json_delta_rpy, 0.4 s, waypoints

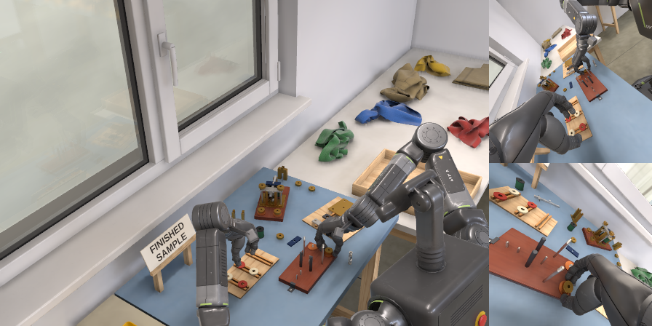R 419 -61 34, 0 0 -100, 100 7 0, 27, tips 15 26 125, 23 68 125, 6 68 126, -10 40 66, -21 39 59. L 451 255 191, 0 0 -100, -25 97 0, 39, tips 15 -20 125, 24 -74 125, 7 -74 126, -10 -40 66, -22 -39 59. Base. Camera -361 931 1167, 64 -54 -54, -67 -75 -4

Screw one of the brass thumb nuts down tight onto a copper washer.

{"right": {"position": {"x": 0.0, "y": -0.5, "z": 0.1}, "rotation": {"roll": 0.3, "pitch": -0.2, "yaw": 42.4}, "thumb": {"thumb_x": 0.1, "thumb_y": 0.1, "thumb_z": 0.0}, "index": {"index_x": 0.0, "index_y": 0.1, "index_z": 0.0}, "middle": {"middle_x": 0.0, "middle_y": -0.1, "middle_z": 0.0}, "ring": {"ring_x": 0.0, "ring_y": 0.1, "ring_z": 0.8}, "little": {"little_x": 0.3, "little_y": -0.2, "little_z": 0.0}}, "left": {"position": {"x": 0.3, "y": 0.0, "z": -0.2}, "thumb": {"thumb_x": -0.2, "thumb_y": 0.0, "thumb_z": 0.1}, "index": {"index_x": 0.0, "index_y": -0.1, "index_z": 0.0}, "ring": {"ring_x": 0.0, "ring_y": 0.1, "ring_z": -0.6}, "little": {"little_x": 0.1, "little_y": -0.2, "little_z": 0.2}}}
